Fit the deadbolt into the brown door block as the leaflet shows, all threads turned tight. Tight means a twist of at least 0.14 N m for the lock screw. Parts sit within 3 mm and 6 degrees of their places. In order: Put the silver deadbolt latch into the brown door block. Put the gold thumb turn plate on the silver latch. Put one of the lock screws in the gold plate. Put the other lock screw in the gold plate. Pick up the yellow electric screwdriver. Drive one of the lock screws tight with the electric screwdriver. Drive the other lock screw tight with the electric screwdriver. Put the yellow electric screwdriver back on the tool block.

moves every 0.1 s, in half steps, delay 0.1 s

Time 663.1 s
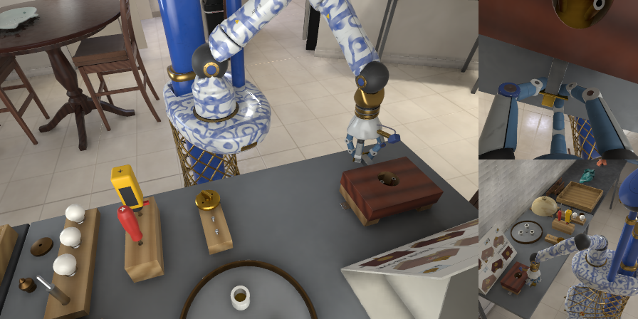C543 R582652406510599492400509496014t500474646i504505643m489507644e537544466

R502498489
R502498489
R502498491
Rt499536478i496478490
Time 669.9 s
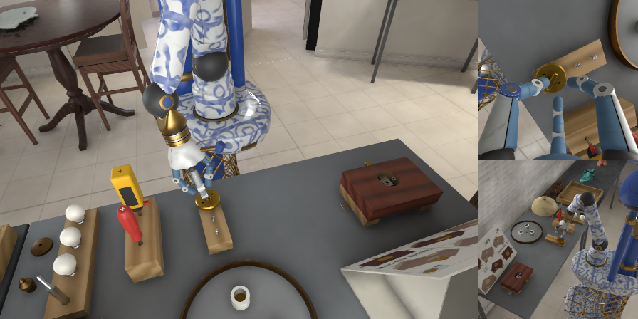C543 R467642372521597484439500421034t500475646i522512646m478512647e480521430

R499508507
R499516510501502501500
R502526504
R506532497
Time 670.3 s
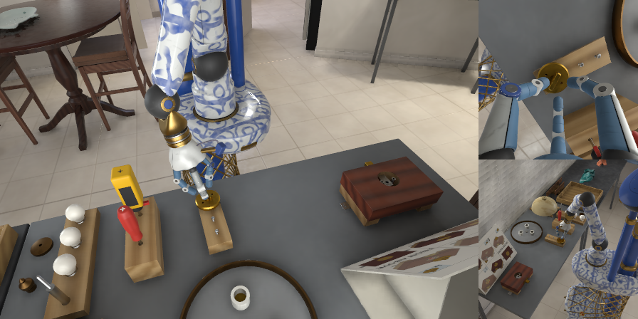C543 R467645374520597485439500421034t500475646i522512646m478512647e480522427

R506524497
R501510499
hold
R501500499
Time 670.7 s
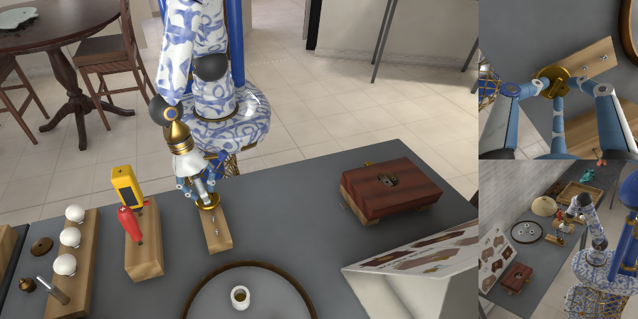C543 R468649373520597485439500421034t500475646i522512646m478512647e480523424

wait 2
Rt500502500i498499500m502499500
Rt500504500i496498500m504498500
Rt500504500
Rt500504500i496498500m504497500
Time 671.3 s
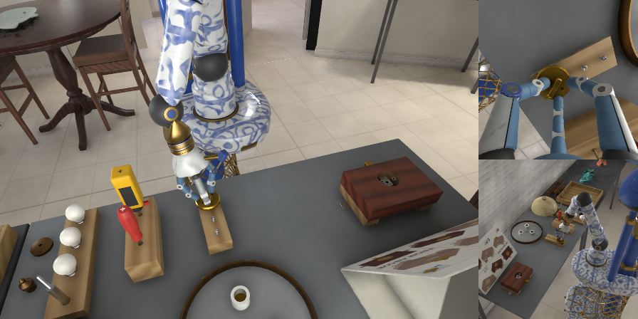C543 R468649373520597485439500421029t500478646i519511646m481511647e480523424

Rt500504500i496498500m504497500
Rt500504500i496498500m504497500
Rt500499500i496498500m505498500
Rt500499500i496498500m505498500
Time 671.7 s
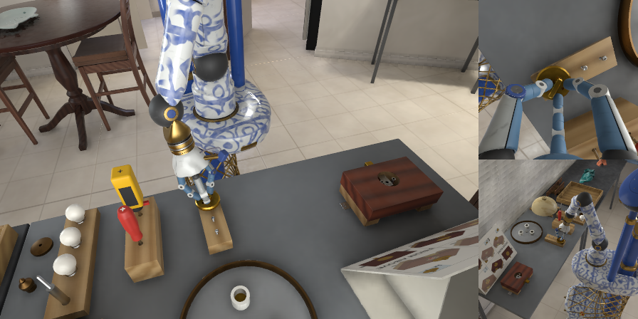C543 R468649373520597485439500421019t500482647i515508646m485508647e480523424

Rt500499500i496498500m505498500
Ri496498500m505497500
Ri496498500m505497500
Ri496498500m505497500
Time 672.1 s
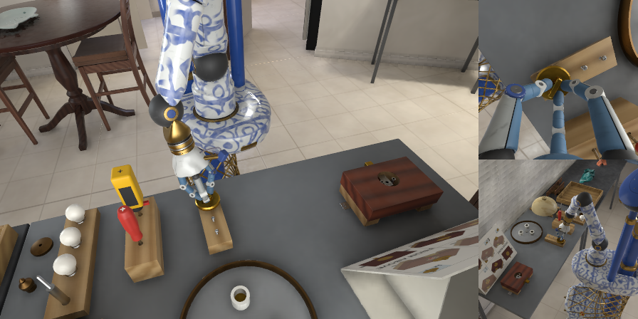C543 R468649373520597485439500421013t500480647i511506647m491506647e480523424

Ri496497500m505497499
Ri496497500m502498499
Rt500501500m502498499
Rt500512495i485492490m516491490
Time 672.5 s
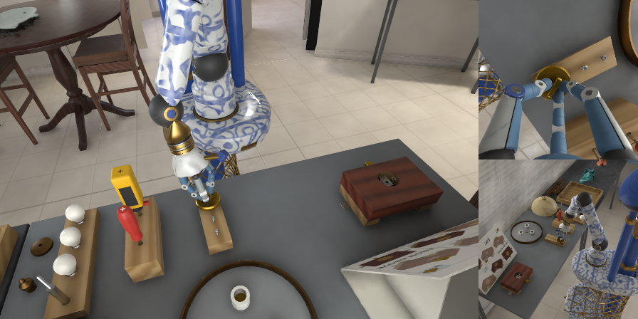C543 R468649373520597485439500421008t500480647i508504648m493504647e480523424

Rt500524487i473485476m529483475
Rt500530481i466481465m536479463
hold
Rt500529482
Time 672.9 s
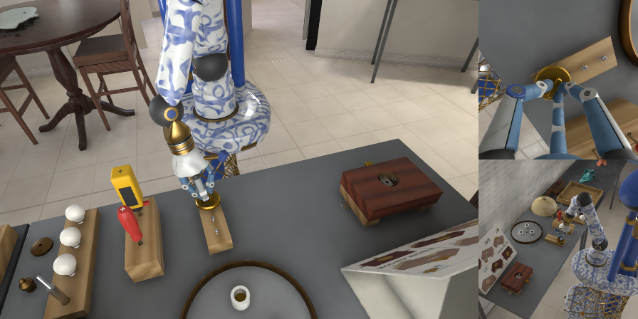C543 R468649373520597485439500421003t500483646i505503646m495503646e480523424

Ri467481467
hold
hold
R499482501
R499466501
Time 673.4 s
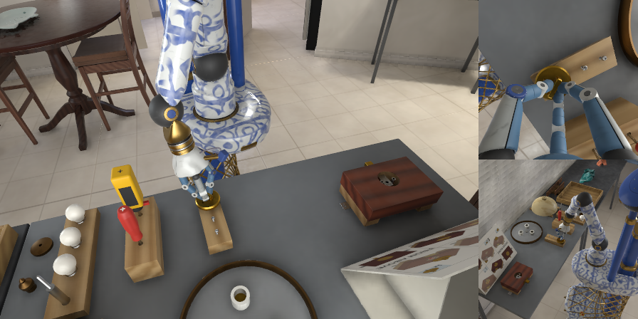C543 R468648373520597485438500421003t500483645i505503646m495503646e480523426

R501460501
R504460498
R524466500499502501500
R550476502496506504500
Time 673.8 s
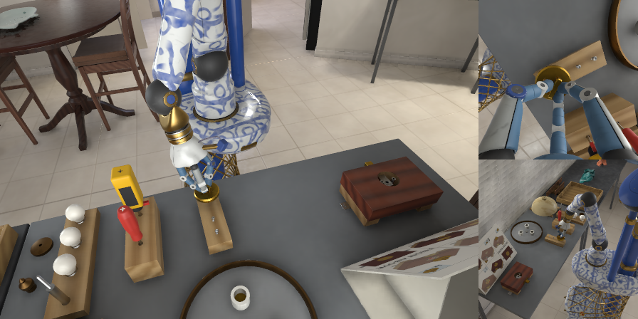C543 R470639373519597484438499422003t500483645i505503646m495503646e480519434

R578478504489512512500
R601476506484516515500
R614474507483518506500
R616474506486518498500
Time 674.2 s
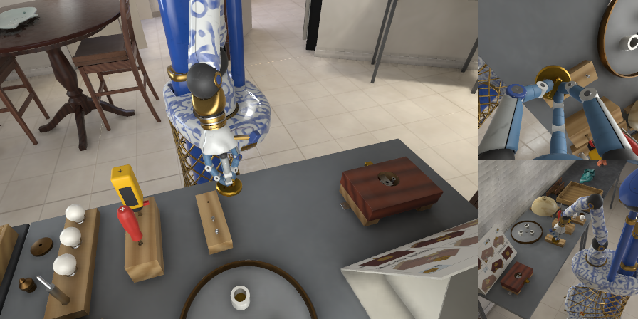C543 R491634374510595472430487429003t500483645i505503646m495503646e482516447

R618476505495518490500
R618476505501518484500
R616480504505520483500
R616482506506518481500
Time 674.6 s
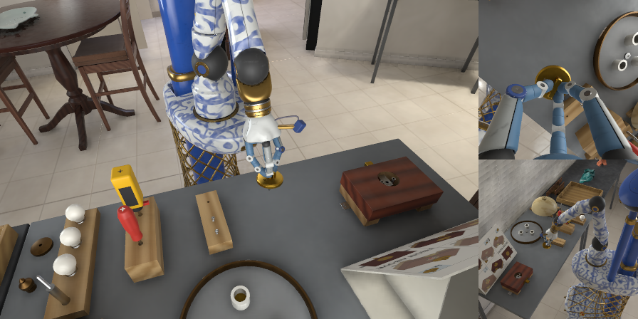C543 R517629374514594469420493440003t500483645i505503646m495503646e487516450

R618484508508518483500
R618486508508518483500
R621488508508518483500
R619492509509518484500e564522502
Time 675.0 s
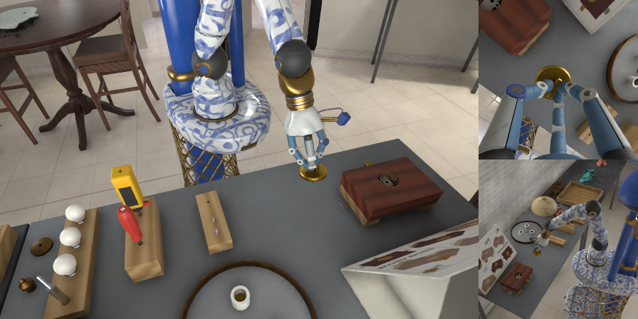C543 R543626376522593472413505451003t500483645i505503646m495503646e498519450

R619496509509518487500
R619498509510518493500
R619504509511518502500
R619508512510518512500
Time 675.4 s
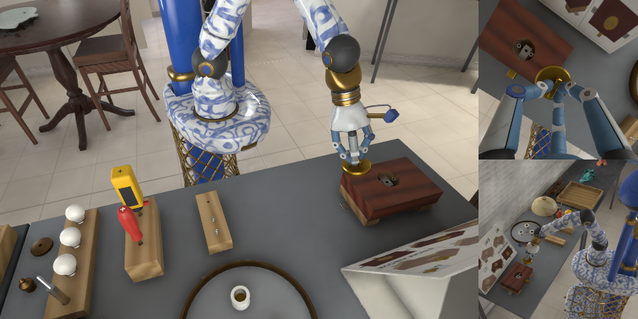C543 R569626378521595476407512465003t500483645i505503646m495503646e516527452

R611514512505516515500
R592520512502512513500
R557526506502506507500
R523528502
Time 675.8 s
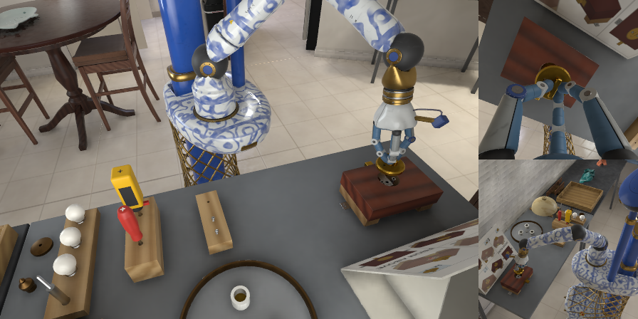C543 R589630380509597477404503474003t500483645i505503646m495503646e534541453

R504518501
hold
hold
hold
hold
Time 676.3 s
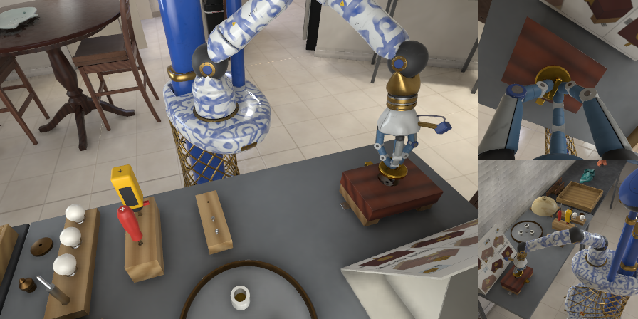C543 R589633380510597477404503474003t500483645i505503646m495503646e534542452

R499500499500502500500
hold
R501502499499500501500
R501506499497500506500
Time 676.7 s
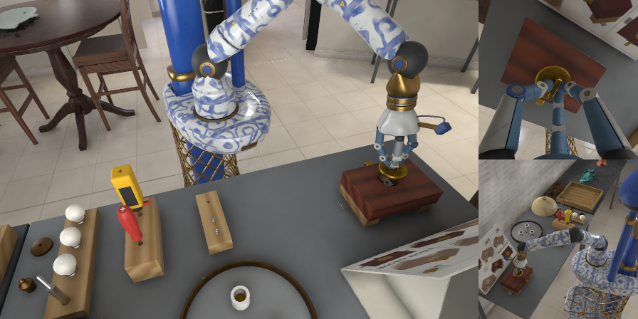C543 R589633380509597477403503474003t500483645i505503646m495503646e535543452

R501510499497502506500
R500510500
R497508500
R497508500
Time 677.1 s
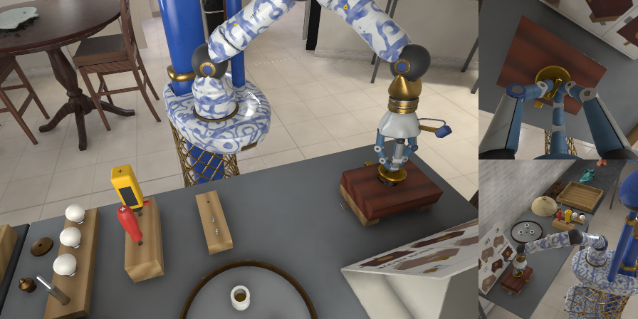C543 R589635380506597476403500475003t500483645i505503646m495503646e537544453

R500510500
R500510500
R500510500
R499508499
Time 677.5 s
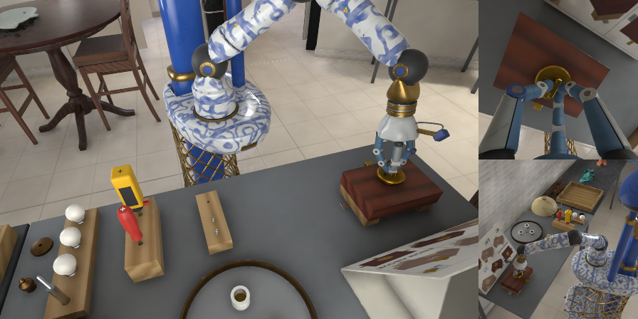C543 R590638380506597476403500475003t500483645i505503646m495503646e537545452

R499508499
R500508500
R500508500
R499510499
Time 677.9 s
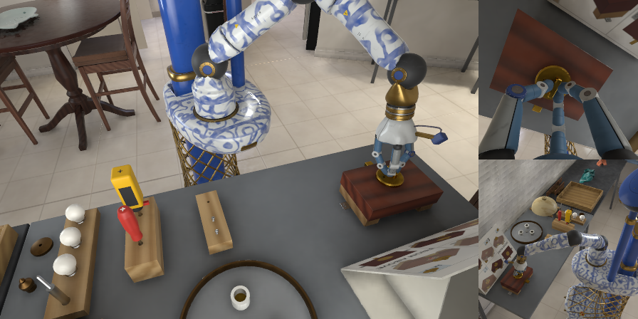C543 R589640380506597476403500475003t500483645i505503646m495503646e538546452

hold
R500498500
hold
hold
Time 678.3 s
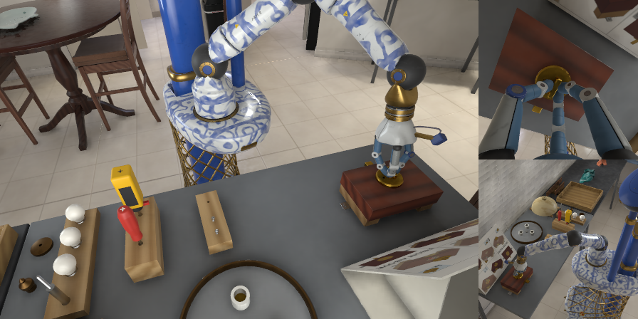C543 R589640380506597476403500475003t500483645i505503646m496503646e538546452

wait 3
Rt500517491i479488484m522487483
R500500500501500501500t500502499i498499499m502499499
Rt500499500i501500500m499500500
Rt500499500i501500500m499500500
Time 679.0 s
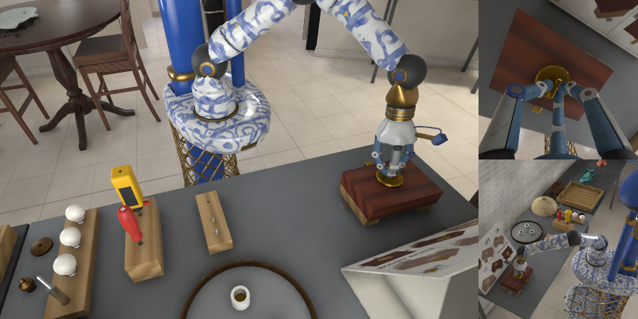C543 R589640380506597476403500475006t500481646i507504647m494504647e538546452

Rt500499499i501500499m499500499
Rt500498499i501500499m498500499
Rt500496499i502501499m497501499
Rt500497500i502501500
Rt500499500m498501500
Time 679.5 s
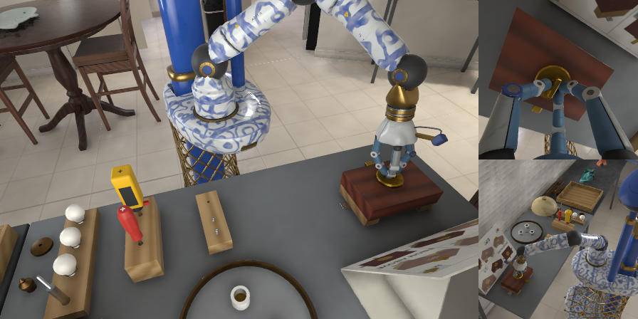C543 R589640380506597476403500475012t500478645i509505646m492505646e538547452

Rt500501501i504502501m497502501
Rt500502501i507504501m493504501
Rt500502501
Rt500503501
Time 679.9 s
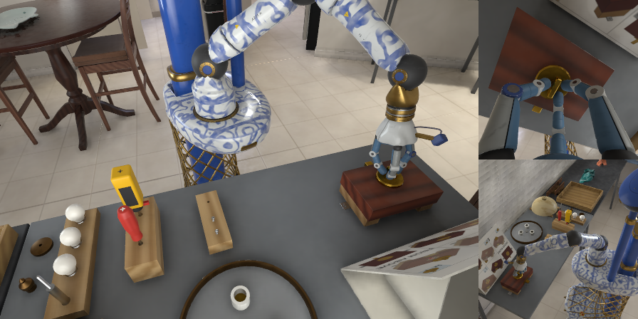C543 R590640380506597476403500475020t500479646i515508647m486508647e538547452

hold
hold
R497484500t500502500
R497470500
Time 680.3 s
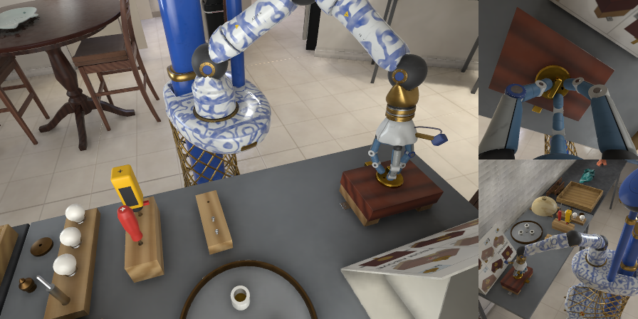C543 R589639380506597476403500475022t500481647i516509647m484509647e538546452

R500462500
R497462497
R474474493500498497500
R448486485501496493500
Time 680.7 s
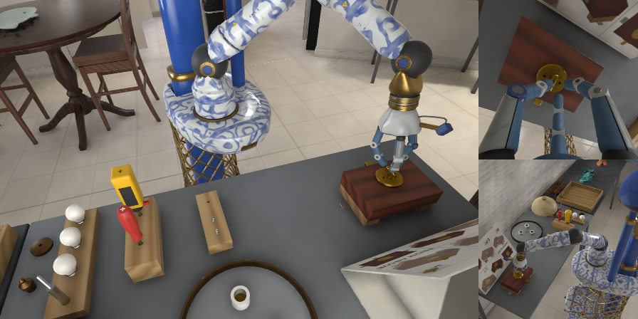C543 R587632379507597476403501475021t500482647i516509647m484509647e534542452

R416496477499494483500
R391502471496490475500
R380504468492490479500
R378506470491490489500
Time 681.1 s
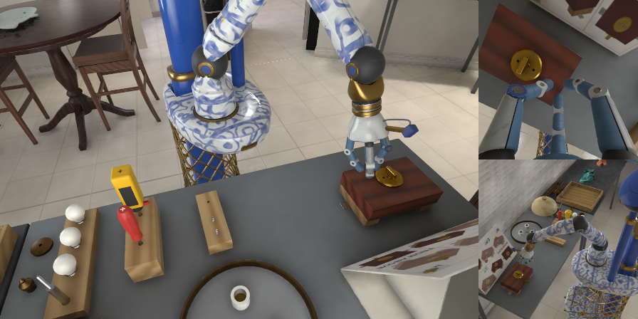C543 R565632373523594474406514468021t500482647i516509647m484509647e517528447

R380510471492490500500
R381512470492492509500
R381514470493492513500
R381516470495492514500
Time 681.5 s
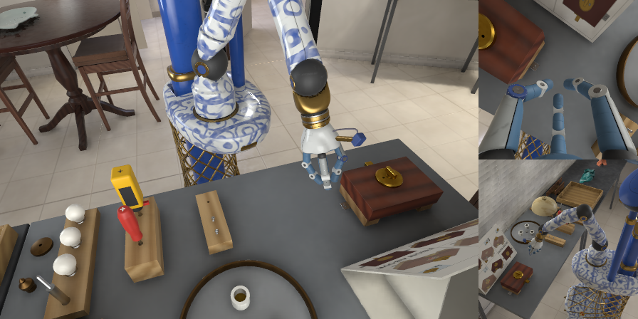C543 R539634366521593470408508461021t500482647i516509647m484509647e503522442

R381516470494492516500
R384520469494492516500
R384522469495492514500
R384522467499492516500
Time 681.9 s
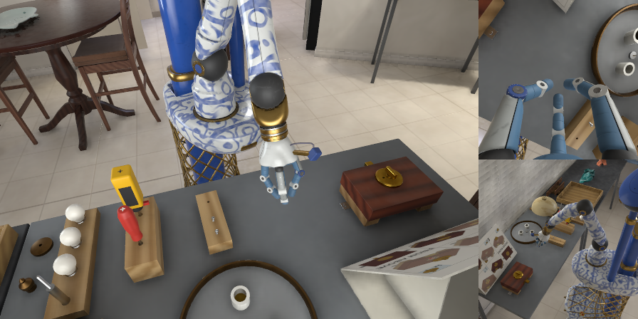C543 R513639360513593467411497455021t500482647i516509647m484509647e495521436

R385524465516492518500
R389526464532492518500
R391528462540492515500
R401530466542492511500
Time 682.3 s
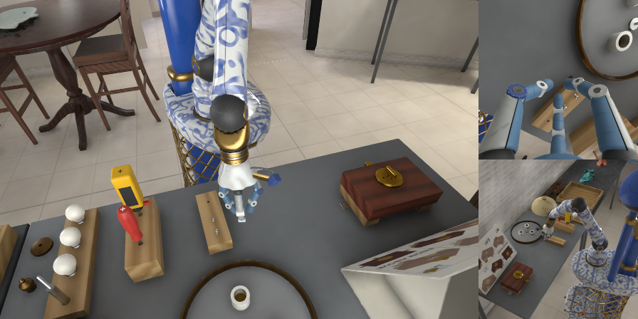C543 R487645352503599487415496448021t500482647i516509647m484509647e494528420

R431530475527496506500
R464528486511498502500
R486516498
hold
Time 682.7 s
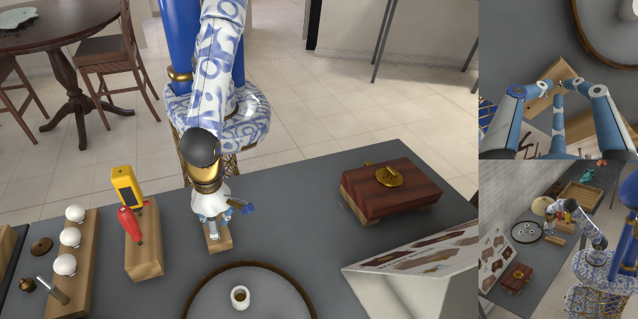C543 R477650349500600501416500446021t500482647i516509647m484509647e493536409

hold
hold
hold
R500502497
R500506497
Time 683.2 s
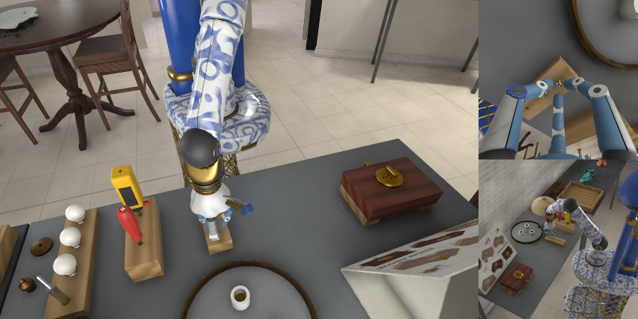C543 R477650349500600500416500446021t500482647i516509647m484509647e493536409

R499510499
R500510500
R501510499
R501510499
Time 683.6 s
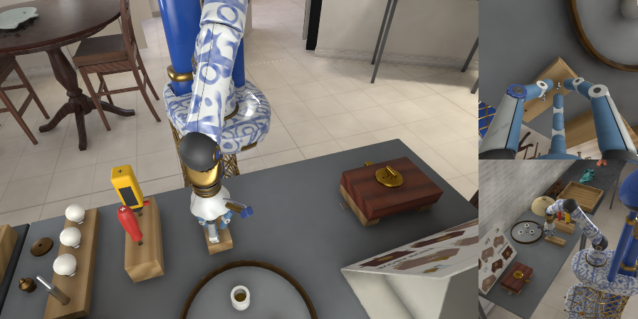C543 R477652349500600500416500446021t500482647i516509647m484509647e493537408

R500512500499500501500
R499512501
R500500500
Rt500499500
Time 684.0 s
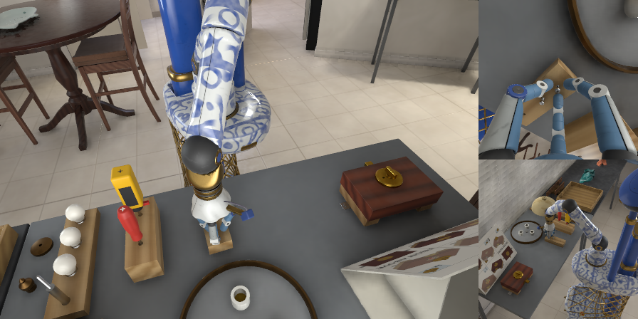C543 R477654349499600499416499446021t500482647i516509647m484509647e494538408

hold
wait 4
R500502503
Rt500503500i497499500m503498500
Rt500505500i496498500m504497500
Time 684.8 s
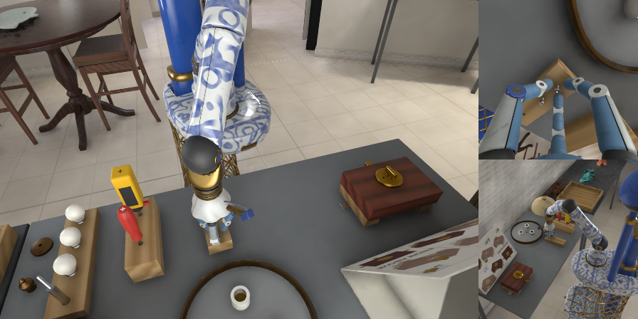C543 R477654349499600499416499446021t500481647i516509647m484509647e494538408

Rt500505500i496498500m504497500
Rt500505500i496497500m505497500
Rt500505500i496497500m505497500
Rt500505500i496497500m505497500
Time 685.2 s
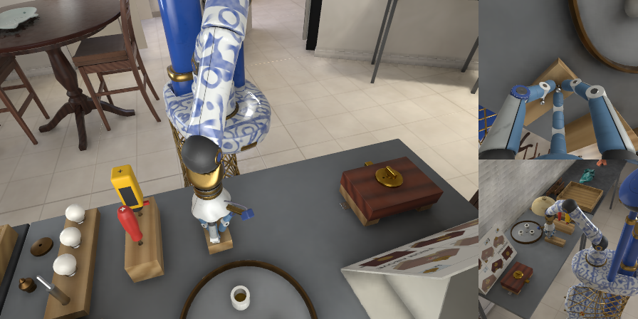C543 R477654349499600499416499446010t500488647i512507647m489506647e494538408

Rt500505500i495498500m505497500
Rt500503498i496498497m504498497
Rt500507496i490495494m509495494
Rt500510493i486492490m514492490
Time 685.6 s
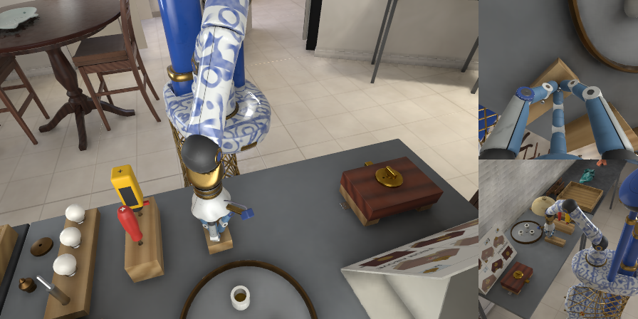C543 R477654349499600500416499446005t500490647i510506647m491505647e494538408

Rt500510494
Rt500509495i489494493m511494493
Rt500508496
hold
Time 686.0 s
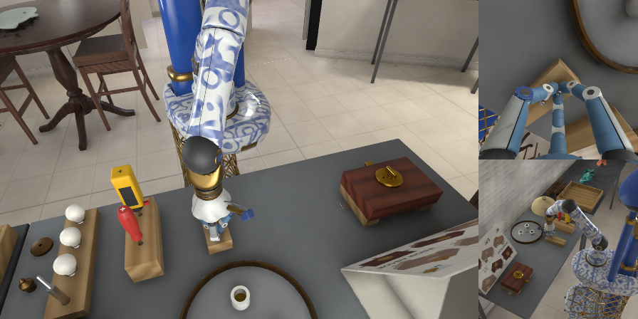C543 R477654349499600500416499446000t500493645i507504645m494503645e494538408

R500500500
R500498500
R500486500
R500474500
R500466500
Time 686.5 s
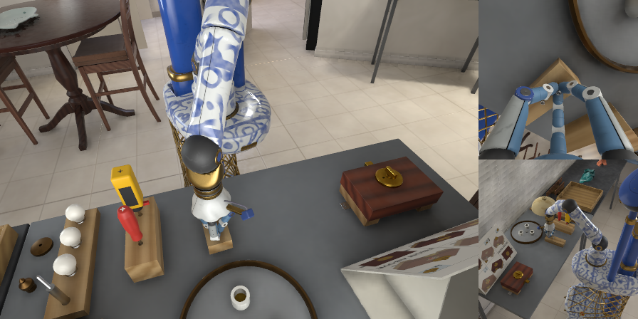C543 R477652349499600500416499446000t500493645i507504645m494503645e494536409

R504466501
R524474509497502500500
R550480516493504499500
R579480526486504498500
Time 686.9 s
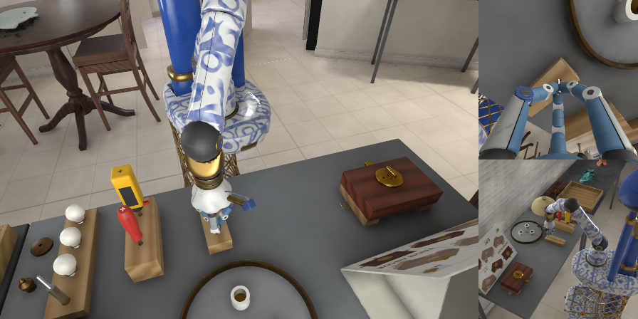C543 R481646350500600498415498447000t500493645i507504645m494503645e495532415

R602476534479506494500
R612474538477508490500i490493494
R613474536483508489500
R615474535491508489500
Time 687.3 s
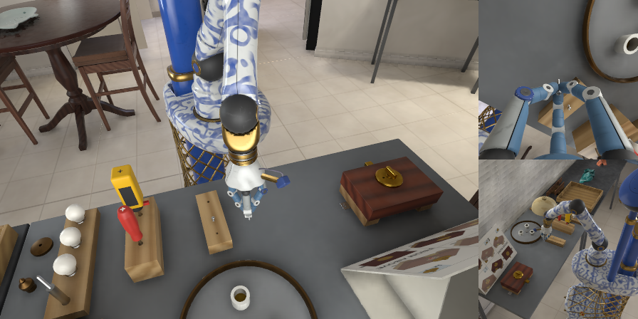C543 R503641357505598482413496452000t500493645i507504645m494503645e499525430

R616472533500508489500
R616472533504508490500
R616472531504508493500
R616474531504508493500
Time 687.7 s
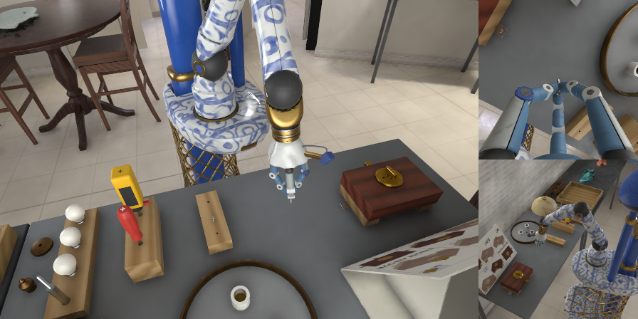C543 R529635364511598481410502457000t500493645i508504645m494503645e505524439

R616474531505508491500
R616474531505508491500
R617476529504508493500
R619480530508508497500
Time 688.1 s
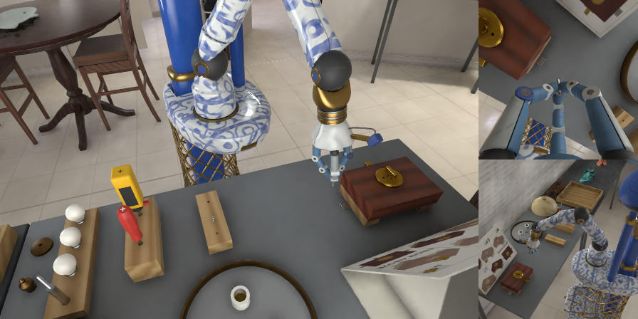C543 R555629371515597483407508463000t500493645i508504645m494503645e514527443

R620482529511508502500
R623488526517506511500
R619498525521506519500
R600516521518506519500
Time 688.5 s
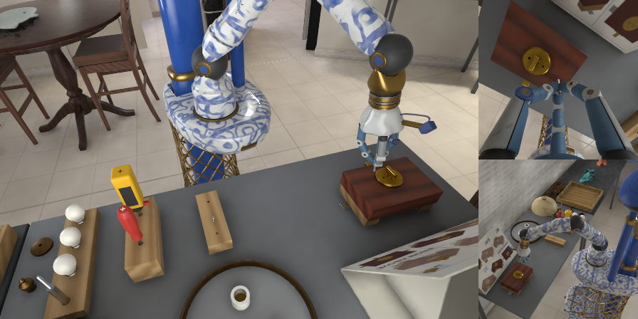C543 R582625378508599493405506470000t500493645i508504645m494503645e530541440

R576532515512504511500
R540538507507502504500
R511536502
R500520500
